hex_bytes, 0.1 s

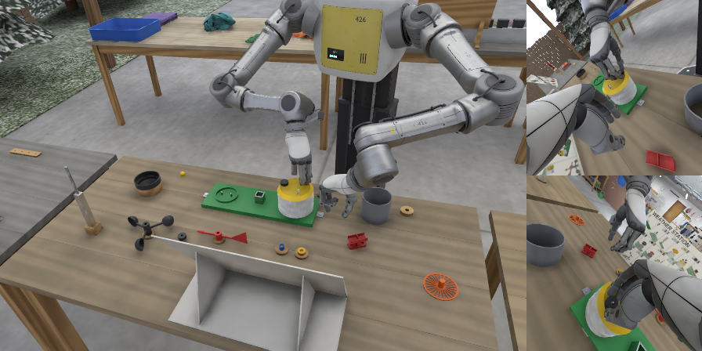R 78 727 967, -1 100 1, 5 1 -100, 22, tips 15 31 133, 26 70 136, 7 68 134, -11 47 60. L 157 716 796, 0 100 1, 75 1 -67, 33, tips 15 -26 134, 26 -75 135, 7 -75 136, -11 -44 71. Base. Camera 847, -4 59 81, 100 7 0

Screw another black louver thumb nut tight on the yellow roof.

8027FB80180E7FB55DBEE8007ED7FF80080F800800813800800800800800800800800800800AEF800800800800800800800800800800800800800800800
